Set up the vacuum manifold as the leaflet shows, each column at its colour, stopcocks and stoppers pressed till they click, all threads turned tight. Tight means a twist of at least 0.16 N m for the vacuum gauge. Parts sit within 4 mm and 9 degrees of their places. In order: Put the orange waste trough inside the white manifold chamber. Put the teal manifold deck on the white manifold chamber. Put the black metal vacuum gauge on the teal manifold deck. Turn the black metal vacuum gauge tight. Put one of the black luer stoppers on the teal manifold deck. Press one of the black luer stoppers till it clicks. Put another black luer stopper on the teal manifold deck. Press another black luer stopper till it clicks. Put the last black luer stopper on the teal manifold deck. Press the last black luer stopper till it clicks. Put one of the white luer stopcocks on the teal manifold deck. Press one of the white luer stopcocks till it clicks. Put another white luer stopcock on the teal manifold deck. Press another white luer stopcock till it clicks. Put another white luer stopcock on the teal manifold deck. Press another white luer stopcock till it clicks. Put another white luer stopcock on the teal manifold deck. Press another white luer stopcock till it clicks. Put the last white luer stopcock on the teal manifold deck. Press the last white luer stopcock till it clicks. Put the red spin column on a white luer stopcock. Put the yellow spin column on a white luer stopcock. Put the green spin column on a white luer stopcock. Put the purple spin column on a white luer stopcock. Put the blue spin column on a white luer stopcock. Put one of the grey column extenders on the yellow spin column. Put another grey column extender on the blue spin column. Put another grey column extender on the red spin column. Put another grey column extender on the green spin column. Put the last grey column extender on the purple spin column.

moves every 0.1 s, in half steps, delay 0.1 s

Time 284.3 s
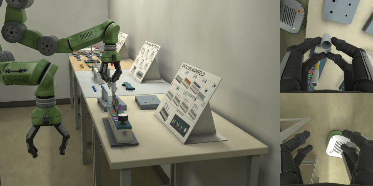C514 R429617515500600500403500474068t518458646i518542646m482542646r482458647e373555569 L465591682500600500589500546016t519516647i518483647m482493644r482508644e391548681

L516438421
L516436418
L516442418
L517450415
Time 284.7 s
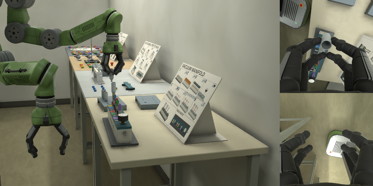C514 R429617516500600500403500474068t518458646i518542646m482542646r482458647e373555569 L469578664499600500589500546016t519515647i518483647m482493644r482508644e397540675

L516478421
L514522433
L509552453
L504558472
